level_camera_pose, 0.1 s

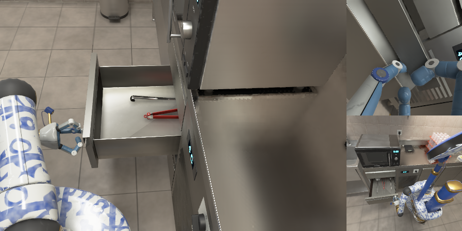R -243 824 580, 95 14 29, 32 -48 -82, 10, tips 0 2 145, 17 10 109, -16 9 109. Camera 965, 6 77 63, 100 -8 0
R439706395595514529532452418010t500500500i500500500m500500500

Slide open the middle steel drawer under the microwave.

R431707394595513529531468411021t500517488
